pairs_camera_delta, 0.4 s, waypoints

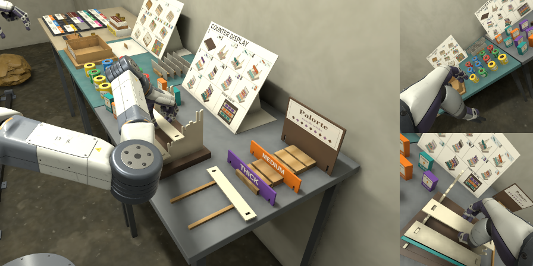R -120 -39 986, -1 81 59, 83 -33 45, 29, tips 14 24 124, 24 68 125, 6 68 125, -10 43 56, -22 42 51. L -699 -388 1188, 15 74 65, -84 44 -31, 76, tips 15 -1 125, 24 -92 125, 6 -92 125, -10 -40 66, -21 -39 59. Base. Camera 664, 0 -81 -59

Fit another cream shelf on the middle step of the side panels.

R: position x=+3 y=+3 z=-1 grip=-15 thumb thumb_x=+1 thumb_y=+18 thumb_z=-4 index index_x=-1 index_y=-9 index_z=-2 middle middle_x=+0 middle_y=-8 middle_z=-3 ring ring_x=+0 ring_y=+0 ring_z=+0 little little_x=+1 little_y=-1 little_z=+1 | L: position x=+0 y=+0 z=+0 grip=-1 thumb thumb_x=+0 thumb_y=+0 thumb_z=-1 index index_x=+0 index_y=+0 index_z=+0 middle middle_x=+0 middle_y=+0 middle_z=+0 ring ring_x=+0 ring_y=+0 ring_z=+0 little little_x=+0 little_y=+0 little_z=+0 | base forward=+0 left=+0 turn_left=+0.0
